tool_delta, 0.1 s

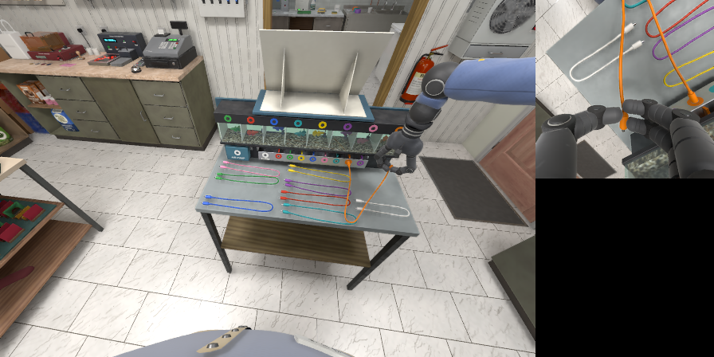R 490 574 585, 4 100 5, -70 -1 71, 2, tips 0 -15 159, 15 6 158, -15 13 162. Base. Camera 706, 0 73 68, 100 1 0

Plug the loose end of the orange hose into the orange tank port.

R488499447498495469498t500519487i500490493m500481489 B500500500
